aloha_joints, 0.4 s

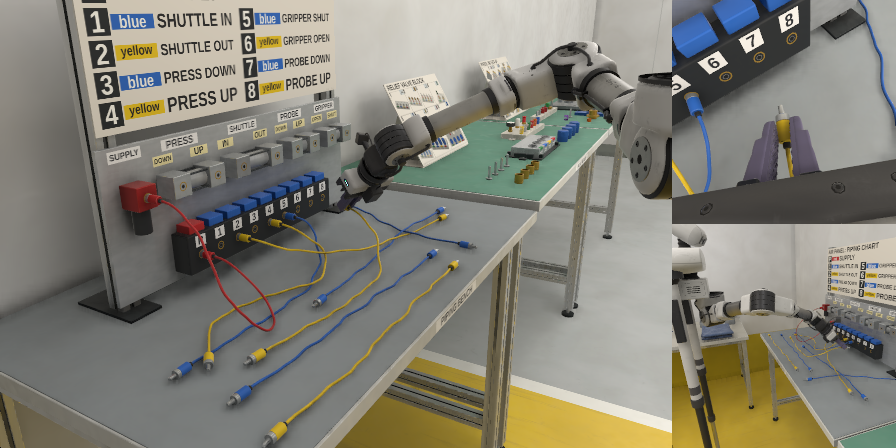R joints 62 106 -111 102 -128 51 83, 876 -187 97, 66 -26 -71, -36 -93 0, 14. Torso joints 682. Base. Camera 231 880 488, 50 -80 -33, -85 -53 -3
[1.077, 1.842, -1.929, 1.781, -2.231, 0.886, 1.457, 0.12, 0.682, 0.000, 0.000, 0.000]

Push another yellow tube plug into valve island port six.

[1.036, 1.832, -1.980, 1.659, -2.106, 0.606, 1.134, 0.00, 0.682, 0.000, 0.000, 0.000]
